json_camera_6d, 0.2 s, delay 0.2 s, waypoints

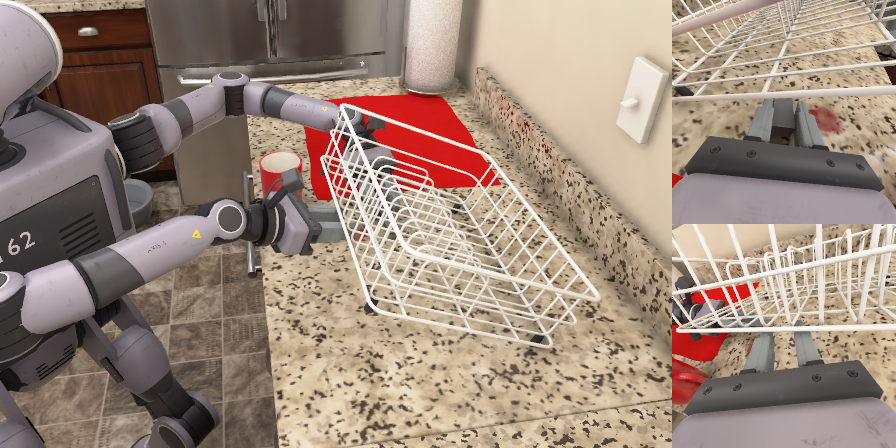R 12 -1 952, 82 1 57, 44 61 -66, 30. L 92 -34 1145, 30 83 -48, -95 20 -25, 31. Camera 678, 0 -81 -59
{"right": {"position": [0.012, -0.001, 0.952], "rotation": [0.353, -0.791, -0.500, 0.442, 0.612, -0.656], "gripper": 0.030}, "left": {"position": [0.092, -0.034, 1.145], "rotation": [0.114, -0.527, -0.842, -0.947, 0.198, -0.253], "gripper": 0.031}}

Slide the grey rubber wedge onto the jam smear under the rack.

{"right": {"position": [0.012, -0.001, 0.952], "rotation": [0.349, -0.792, -0.501, 0.443, 0.610, -0.657], "gripper": 0.030}, "left": {"position": [0.098, -0.022, 1.133], "rotation": [0.120, -0.528, -0.841, -0.946, 0.195, -0.258], "gripper": 0.000}}
